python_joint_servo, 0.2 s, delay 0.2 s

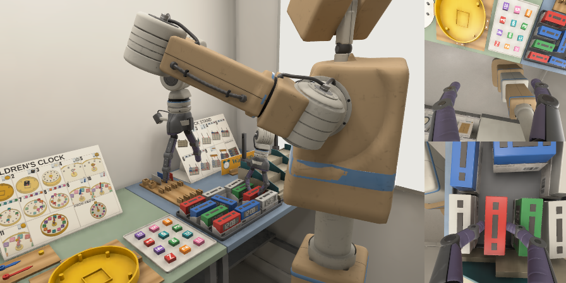R joints 75 52 -111 95 -45 -3 145, 364 -310 54, 7 25 -96, 96 -26 0, 34, tips 0 -25 146, 0 25 146. L joints 118 22 -101 105 -84 25 -99, 368 180 338, 0 0 -100, 0 -100 0, 126, tips 0 75 146, 0 -74 147. Torso joints 667. Base. Camera -98 811 636, 49 -83 -29, -87 -50 -3
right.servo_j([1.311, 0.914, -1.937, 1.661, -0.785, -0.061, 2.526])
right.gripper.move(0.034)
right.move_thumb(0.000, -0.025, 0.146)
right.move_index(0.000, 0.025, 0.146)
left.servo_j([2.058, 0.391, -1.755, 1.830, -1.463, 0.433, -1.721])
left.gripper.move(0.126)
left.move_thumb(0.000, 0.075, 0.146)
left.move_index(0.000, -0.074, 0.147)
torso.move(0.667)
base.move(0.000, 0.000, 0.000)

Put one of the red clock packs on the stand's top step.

right.servo_j([1.369, 0.949, -1.911, 1.731, -0.858, -0.055, 2.565])
right.gripper.move(0.019)
right.move_thumb(0.000, -0.013, 0.142)
right.move_index(0.000, 0.007, 0.140)
left.servo_j([2.059, 0.392, -1.754, 1.832, -1.463, 0.433, -1.720])
